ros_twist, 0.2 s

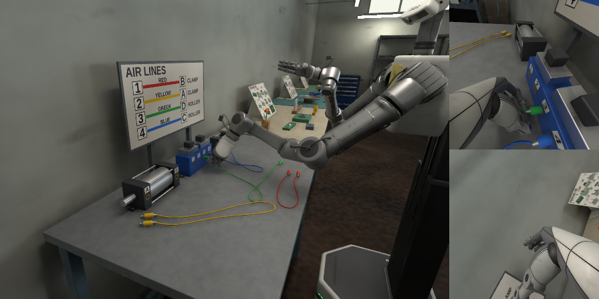R 591 -162 456, 74 65 17, 66 -75 3, 104, tips 9 -10 133, 25 112 135, 7 113 135, -11 113 131. L 811 269 36, 58 -28 -77, 5 -93 37, 0, tips 18 -43 122, 23 -56 122, 7 -47 71, -11 -46 63. Base. Camera 308 1232 490, 39 -86 -35, -91 -42 1

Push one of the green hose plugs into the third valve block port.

right_twist: {linear: {x: -0.001, y: -0.003, z: 0.000}, angular: {x: 0.00, y: 0.00, z: 0.00}}
right_gripper: {position: 0.104}
right_thumb: {thumb_x: 0.000, thumb_y: 0.000, thumb_z: 0.000}
right_index: {index_x: 0.000, index_y: 0.000, index_z: 0.000}
right_middle: {middle_x: 0.000, middle_y: 0.000, middle_z: 0.000}
right_ring: {ring_x: 0.000, ring_y: 0.000, ring_z: 0.000}
left_twist: {linear: {x: -0.005, y: -0.004, z: 0.006}, angular: {x: 0.00, y: 0.00, z: 0.00}}
left_gripper: {position: 0.012}
left_thumb: {thumb_x: -0.005, thumb_y: 0.050, thumb_z: 0.006}
left_index: {index_x: -0.005, index_y: -0.064, index_z: 0.010}
left_middle: {middle_x: -0.005, middle_y: -0.002, middle_z: 0.013}
left_ring: {ring_x: 0.000, ring_y: 0.014, ring_z: 0.023}
cmd_vel: {linear: {x: 0.000, y: 0.000}, angular: {z: 0.00}}
